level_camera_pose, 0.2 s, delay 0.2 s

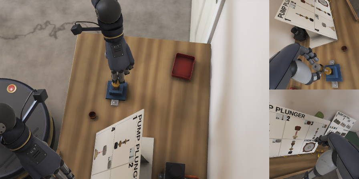R -192 1049 246, 0 100 0, 77 0 -64, 96, tips 15 -12 123, 21 106 124, 4 106 125, -13 107 122, -28 104 102. L -49 1212 584, 0 100 1, -29 -1 96, 26, tips 15 -26 125, 24 -67 126, 6 -67 125, -10 -40 63, -22 -40 56. Base. Camera 1360, 1 92 40, 100 -1 0
R452762312500600500577500436096t500500500i500500500m500500500r500500500l500500500 L488803396500600501471499596026t500500500i500500500m500500500r500500500l500500500 B500500500

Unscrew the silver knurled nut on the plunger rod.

R452762311 L488803396500600501542499591015t500494500i500506500m500505500r500500501l501501503
